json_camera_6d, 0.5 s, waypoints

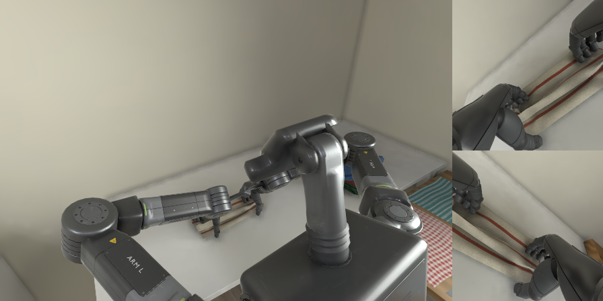R 94 202 939, 4 86 52, -48 -43 76, 63, tips 15 8 125, 21 86 126, 4 87 125, -13 86 121, -28 89 109. L -52 252 868, 4 85 52, 48 43 -76, 74, tips 15 -3 124, 21 -93 125, 4 -93 125, -13 -91 122, -27 -91 108. Base. Camera 675, -5 -86 -51
{"right": {"position": [0.094, 0.202, 0.939], "rotation": [-0.875, 0.283, -0.393, -0.483, -0.434, 0.761], "gripper": 0.063, "thumb": [0.015, 0.008, 0.125], "index": [0.021, 0.086, 0.126], "middle": [0.004, 0.087, 0.125], "ring": [-0.013, 0.086, 0.121], "little": [-0.028, 0.089, 0.109]}, "left": {"position": [-0.052, 0.252, 0.868], "rotation": [0.873, -0.285, 0.395, 0.485, 0.435, -0.759], "gripper": 0.074, "thumb": [0.015, -0.003, 0.124], "index": [0.021, -0.093, 0.125], "middle": [0.004, -0.093, 0.125], "ring": [-0.013, -0.091, 0.122], "little": [-0.027, -0.091, 0.108]}, "base": [0.000, 0.000, 0.000]}

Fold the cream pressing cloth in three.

{"right": {"position": [0.089, 0.199, 0.946], "rotation": [-0.875, 0.284, -0.393, -0.482, -0.427, 0.765], "gripper": 0.082, "thumb": [0.015, 0.000, 0.124], "index": [0.021, 0.094, 0.125], "middle": [0.004, 0.097, 0.125], "ring": [-0.013, 0.094, 0.121], "little": [-0.027, 0.095, 0.107]}, "left": {"position": [-0.056, 0.250, 0.874], "rotation": [0.873, -0.285, 0.395, 0.485, 0.432, -0.760], "gripper": 0.081, "thumb": [0.015, -0.001, 0.124], "index": [0.021, -0.094, 0.125], "middle": [0.004, -0.099, 0.124], "ring": [-0.013, -0.094, 0.122], "little": [-0.027, -0.094, 0.108]}, "base": [0.001, 0.000, 0.000]}
